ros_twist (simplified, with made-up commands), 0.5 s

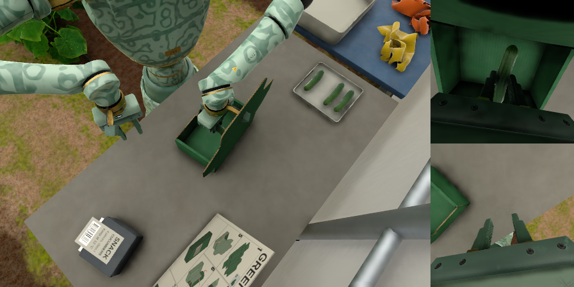R 394 -244 146, 18 -1 -98, -7 -100 0, 38. L 471 -2 92, 0 0 -100, 39 -92 0, 24. Base. Camera 768 -173 813, -32 18 -93, 48 88 1

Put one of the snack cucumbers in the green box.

right_twist: {linear: {x: 0.000, y: 0.000, z: 0.000}, angular: {x: 0.00, y: 0.00, z: 0.00}}
right_gripper: {position: 0.038}
left_twist: {linear: {x: 0.014, y: -0.021, z: -0.127}, angular: {x: 0.00, y: 0.01, z: 0.09}}
left_gripper: {position: 0.020}
cmd_vel: {linear: {x: 0.000, y: 0.000}, angular: {z: 0.000}}
